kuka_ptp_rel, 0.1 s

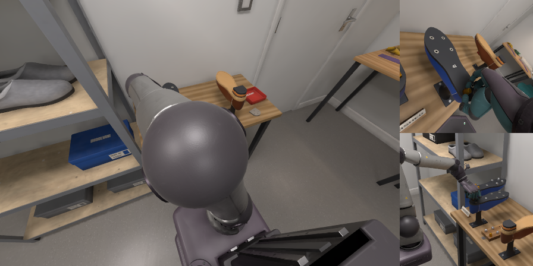R joints 100 -16 112 106 -24 61 88, 468 39 167, 0 -1 -100, 44 -90 1, 7, tips 18 32 106, 19 62 108, 7 45 63, -10 42 57, -22 41 52. Torso joints 508. Base. Camera 10 125 626, 56 -25 -79, -40 -91 0

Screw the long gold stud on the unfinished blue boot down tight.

PTP_REL {A1 -2.87, A2 7.09, A3 -0.86, A4 2.74, A5 -6.61, A6 -3.82, A7 -4.91}
GRIP(12.7)
